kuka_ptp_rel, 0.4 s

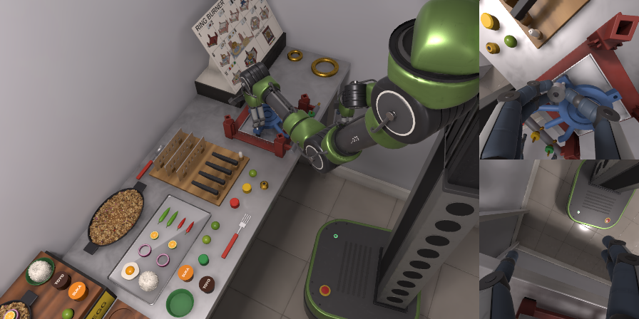R joints -3 -40 115 -42 -67 -92, 215 -283 867, 1 0 -100, -35 94 -1, 126, tips 0 -74 145, 12 73 147, -12 73 146. L joints -40 24 71 8 -65 164, 507 -153 961, -9 12 -99, 57 -80 -15, 16, tips 0 15 144, 12 -18 146, -12 -19 146. Torso joints 786. Base. Camera 180 736 2011, 25 -54 -80, -95 -31 -9

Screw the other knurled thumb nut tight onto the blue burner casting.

R: PTP_REL {A1 0.29, A2 0.03, A3 -0.04, A4 0.04, A5 0.20, A6 -0.23}
L: PTP_REL {A1 -0.09, A2 0.31, A3 -0.94, A4 -0.02, A5 0.62, A6 -0.01}
L: GRIP(1.4)
